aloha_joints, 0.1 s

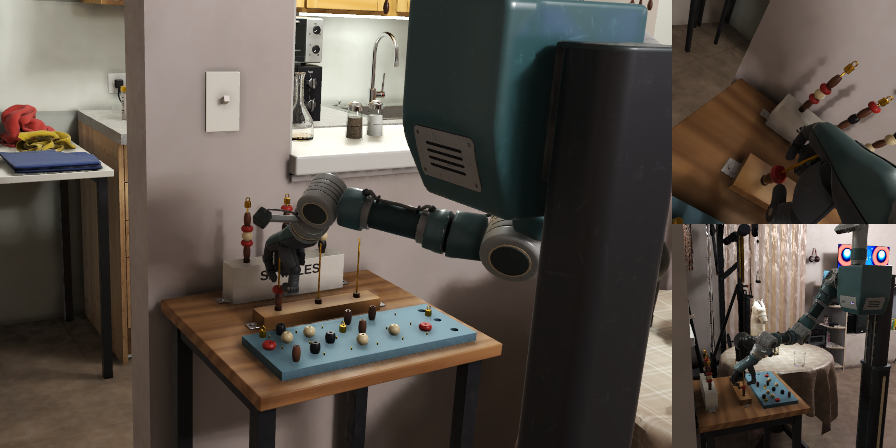R joints 31 10 -44 81 1 -68 45, 607 11 68, 5 0 -100, 100 1 5, 20, tips 17 23 107, 17 71 108, 6 44 73, -10 39 64, -22 40 57. Torso joints 837. Base. Camera -636 640 574, 83 -49 -26, -50 -86 5
[0.537, 0.168, -0.776, 1.412, 0.011, -1.178, 0.778, 0.21, 0.017, 0.023, 0.107, 0.017, 0.071, 0.108, 0.006, 0.044, 0.073, -0.010, 0.039, 0.064, -0.022, 0.040, 0.057, 0.837, 0.000, 0.000, 0.000]

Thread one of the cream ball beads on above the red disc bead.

[0.540, 0.169, -0.774, 1.424, 0.014, -1.190, 0.775, 0.21, 0.017, 0.022, 0.107, 0.017, 0.071, 0.108, 0.006, 0.044, 0.073, -0.010, 0.040, 0.066, -0.021, 0.040, 0.059, 0.838, 0.000, 0.000, 0.000]
